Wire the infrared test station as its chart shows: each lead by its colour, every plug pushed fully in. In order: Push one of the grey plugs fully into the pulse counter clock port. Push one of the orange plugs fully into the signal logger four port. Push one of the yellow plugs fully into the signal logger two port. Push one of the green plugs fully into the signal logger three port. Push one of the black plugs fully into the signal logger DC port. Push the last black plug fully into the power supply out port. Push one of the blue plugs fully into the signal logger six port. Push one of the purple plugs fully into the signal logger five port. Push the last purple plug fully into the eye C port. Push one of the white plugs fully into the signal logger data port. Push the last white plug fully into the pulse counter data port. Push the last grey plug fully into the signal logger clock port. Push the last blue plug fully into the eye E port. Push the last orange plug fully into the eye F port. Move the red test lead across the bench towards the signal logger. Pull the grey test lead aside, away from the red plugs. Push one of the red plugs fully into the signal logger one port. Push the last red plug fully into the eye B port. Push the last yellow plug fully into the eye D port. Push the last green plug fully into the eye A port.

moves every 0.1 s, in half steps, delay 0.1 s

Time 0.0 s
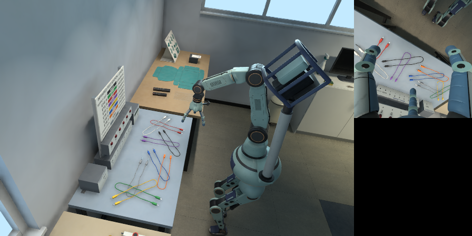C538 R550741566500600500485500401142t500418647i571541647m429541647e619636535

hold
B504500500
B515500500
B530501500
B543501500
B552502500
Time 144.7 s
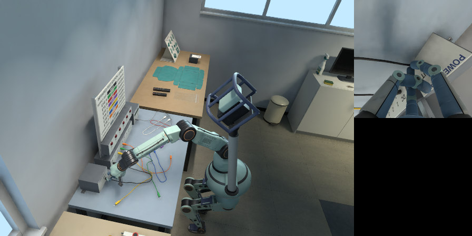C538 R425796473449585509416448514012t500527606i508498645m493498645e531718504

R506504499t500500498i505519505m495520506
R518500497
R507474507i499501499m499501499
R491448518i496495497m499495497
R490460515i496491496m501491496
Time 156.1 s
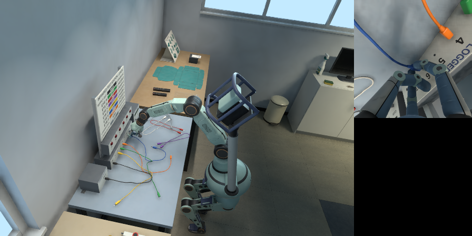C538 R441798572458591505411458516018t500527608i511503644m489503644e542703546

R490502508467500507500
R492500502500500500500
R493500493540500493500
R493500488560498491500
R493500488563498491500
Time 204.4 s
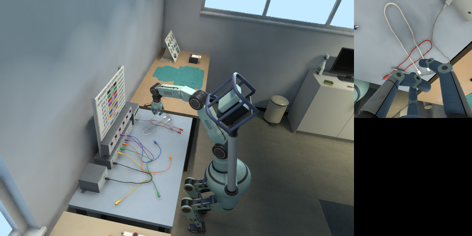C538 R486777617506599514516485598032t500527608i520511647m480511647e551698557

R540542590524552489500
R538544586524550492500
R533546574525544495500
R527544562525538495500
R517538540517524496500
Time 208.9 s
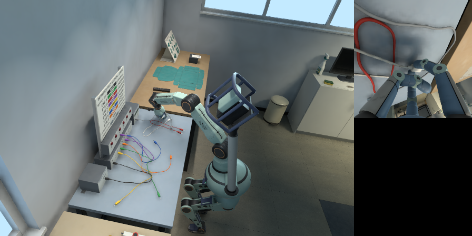C538 R495801639526592530558460571019t500527606i513502644m488503644e541713569

R491430477491480499500
R497456486493484500500
R498484496
hold
hold
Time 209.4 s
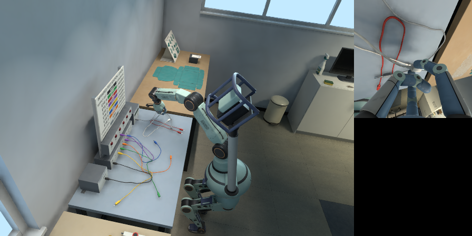C538 R493788635522593529550463578019t500527606i513502644m488503644e545707565

hold
R495468485494484501500
R487436468488466500500
R482418450484450502500
R475420443483442504500
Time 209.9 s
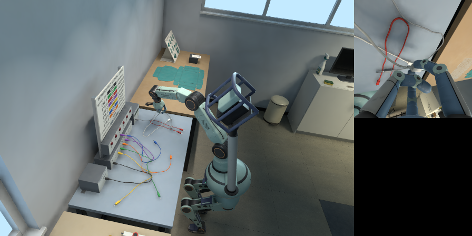C538 R491781632519594528540467585019t500527606i513502644m488503644e547704563

R470426436485436505500
R468438432487432506500
R465456428490432505500
R460474425491430506500
R454498423493428507500
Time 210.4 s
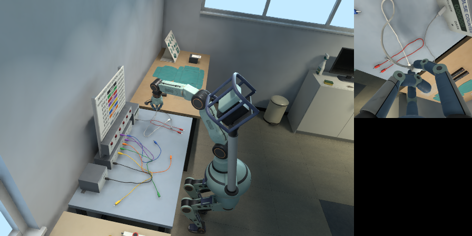C538 R482763613499598522484478596019t500527606i513502644m488503644e555694553

R452520426496428509500
R453540432500430512500
R457554437504432512500
R458566440506432513500
R457572441507436514500
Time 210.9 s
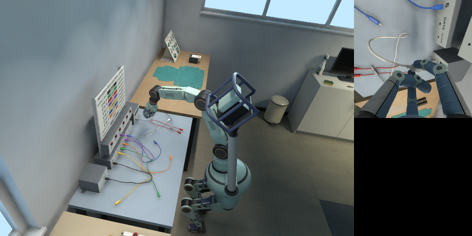C538 R470768595481597514433476570019t500527606i513502644m488503644e558691547

R457582444510440514500
R458588451510448514500
R454586468510460511500
R452574486506474509500
R462552497502488504500
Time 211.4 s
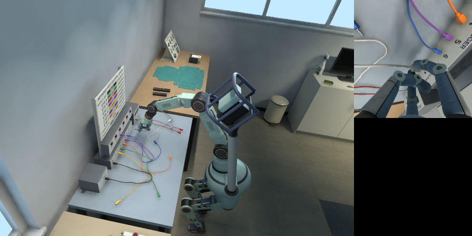C538 R456791580463593508409462519019t500527606i513502644m488503644e552695546

R475532503
R486516503
R493508503
hold
hold
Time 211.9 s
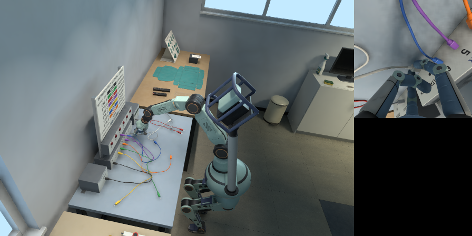C538 R450799580461592506409461514019t500527606i513502644m488503644e545700548

R500500500
hold
hold
hold
R498498503501500506500t500500499
R496496507501500510500
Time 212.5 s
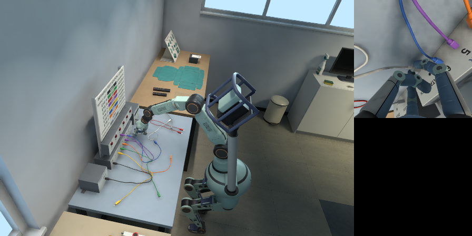C538 R450799580461592507409460514019t500527606i513502644m488503644e545700548

R496496509501500510500
R496496509501500510500t500500501
R495498508
R495498504t500500502
R492500502
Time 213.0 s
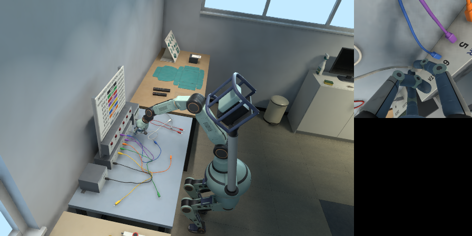C538 R448798582454588507413453514019t500527605i513502644m488503644e546699549

R490500501502500501500
R490500501
R492500502
hold
R497500501
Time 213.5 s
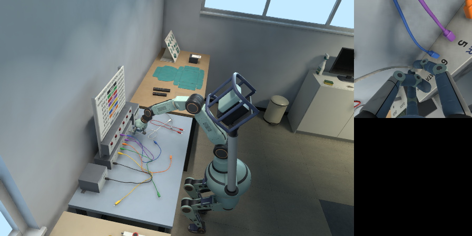C538 R446798583454588508413453514019t500527607i513502644m488503644e545700549

hold
hold
hold
R499500502496500500500
R496500502490500501500
R492502505479500503500
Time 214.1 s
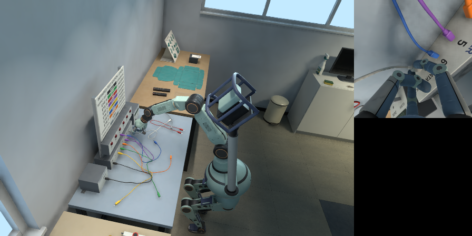C538 R446798583454588507413453514019t500527607i513502644m488503644e545701550

R490500505471500505500
R487498506475500505500
R488500504
R488500500513500499500
R491502496532500494500
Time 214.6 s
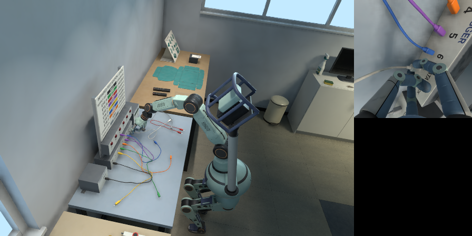C538 R444798583451587491414454523019t500527607i513500643m488501643e543704554

R492500495534500496500
R493498496524500496500
R498498499508500498500
R503500499499500502500
R503500499496500502500
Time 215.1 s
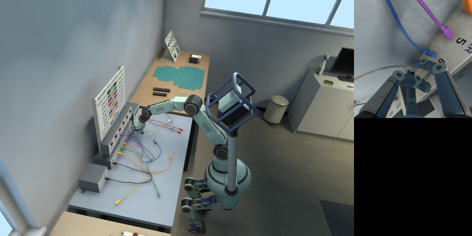C538 R443798583454589509412453513019t500527607i513501643m488501643e543702550

hold
hold
Rt500500498i504504499m496503499
Ri507504499m493504499
Rt500500499i507504499m493504499
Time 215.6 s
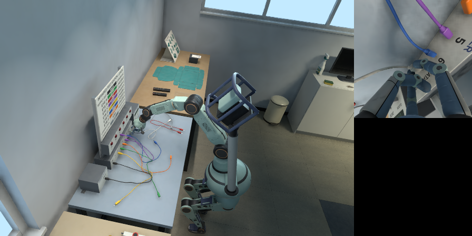C538 R443798583453588508413453514019t500527606i513502644m488502644e543702550

Ri508504498m493504498
Rt500500501i503504502m496504502
Rt500500501i499503503m500503503
Rt500500502i495502503m504502503
Ri496501503m504501503
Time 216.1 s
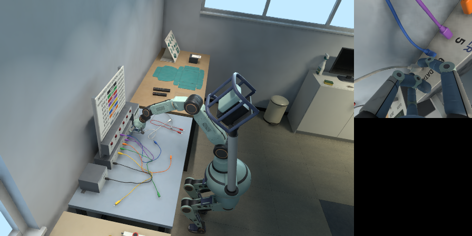C538 R443798583453588508413453514032t500527606i521507643m480508643e543702550

hold
hold
hold
R521492497500502500500
R538482493
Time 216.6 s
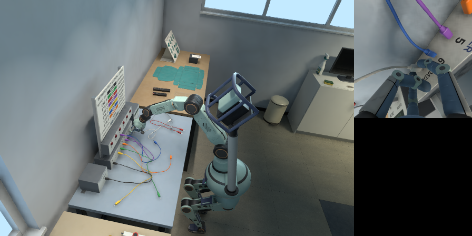C538 R443798583454588508413453514028t500527607i517509647m483509647e543702550

R529484495500502500500
hold
hold
hold
Ri491496500m508496501
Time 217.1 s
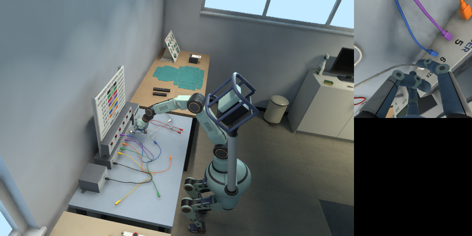C538 R448796582454588508413453515028t500527607i517509647m483509647e547698548

Ri492496500
Ri491496500m508495500
Ri495497499m506497499
Rm503498499
hold
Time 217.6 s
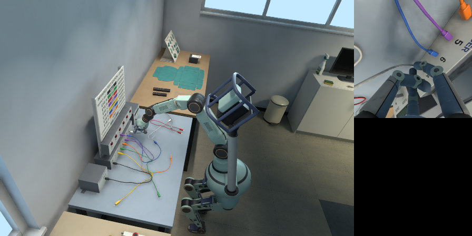C538 R448796582454588508413453515015t500527607i508505647m492505647e547698548

hold
Rt500500499
Rt500500498
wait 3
R497506501t500500501
R494510501
R492508502t500500502
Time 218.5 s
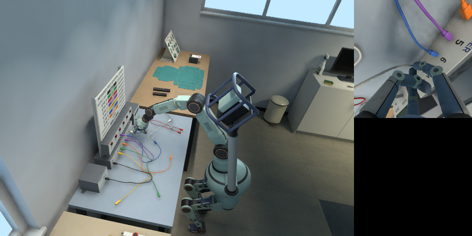C538 R448796582454588508413453515014t500527606i508504647m492504647e547699548

R490502501
R484498502t500500498i499500500m502501499
R479496503i498503501m502503499
R475498505i497507502m503508500
R475500505i496514503m503514502
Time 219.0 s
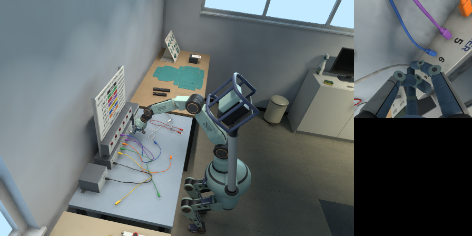C538 R445796583454589508413453515013t500527605i508497645m492498645e545700549

R476500504i500516504m501515504
R484502502t500500501i502517504m501516504
hold
hold
hold
R504500498
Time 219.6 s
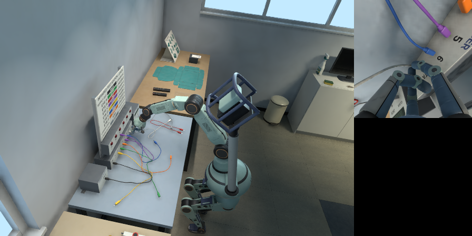C538 R443796583454589508413454515012t500527606i508500647m493501646e543702550

R516496498
R507470507t500499499i499501499m500500499
R492448516i497495496m500494497
R491462513i497492496m500491497
R497486505i499497498m500497499
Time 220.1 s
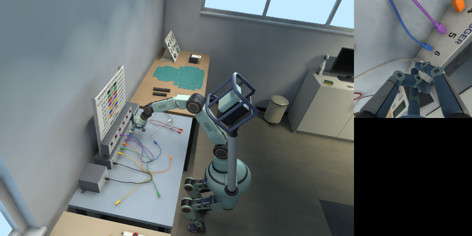C538 R445791584454588508413453515015t500526605i508507647m493506647e546699549

Rt500500501i500500501
Ri500501501m501502501
Rt500501501i508506500m492506500
Rt500501502i507505500m493505500
Ri508505499m493505499
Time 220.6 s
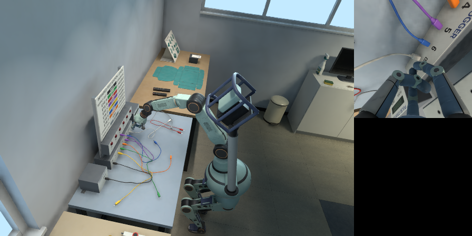C538 R444789585454588508413453515017t500526606i510506646m490505646e547699549

Rt500500499i508505501m492505501
hold
hold
Ri502501500
hold
hold
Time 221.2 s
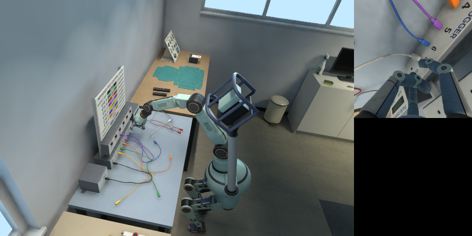C538 R444789585454588508413453515032t500527605i519512647m481511647e547699549

Rt500500501
Rt500500502
Rt500500502
hold
R504498500
R523492505497508498500
R546486510494518494500
R564482522488536490500
R574484536484554485500
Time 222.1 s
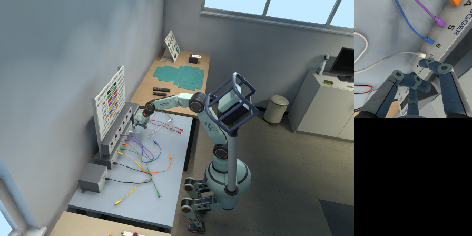C538 R451787587457590510414456525032t500527607i519512647m481511647e550697548

R575486546483562482500
R572490551485566483500
R571492555488568485500
R569496556493568486500
R568498558495570485500
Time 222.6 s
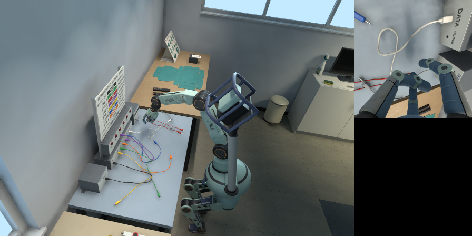C538 R472784600477596516441473576032t500527607i520512647m481511647e556693549

R564498560497570486500
R563500562501570487500
R563504562505570489500
R561508561509570489500
R561510561511570490500
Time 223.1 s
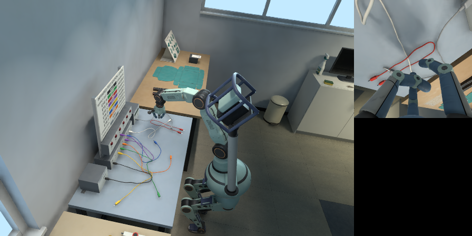C538 R490784616500597523497477597032t500527607i520512647m481511647e556694553

R558516561514570493500
R555520559519568493500
R546524551519560493500
R536528540518550495500
R525530528513532499500
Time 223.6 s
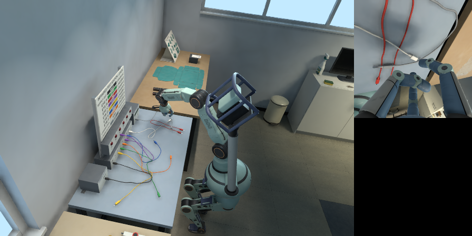C538 R506789632523593529552464578032t500527607i520512647m481511647e553698560

R513526513506516499500
R504516505
hold
R500502500
hold
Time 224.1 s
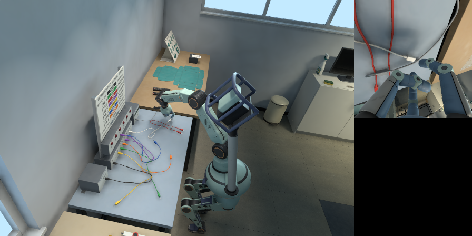C538 R508794635527592530560460570032t500527607i520512647m481511647e550701563

hold
R500500500
R499500497
R493506488
R484514480502498501500
R486530481
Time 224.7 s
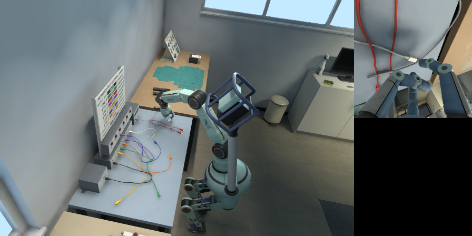C538 R507795633527592530559460570032t500527607i520512647m481511647e550701563

R493542488500498500500
R498538496
R500528500
R500518500
R502512501
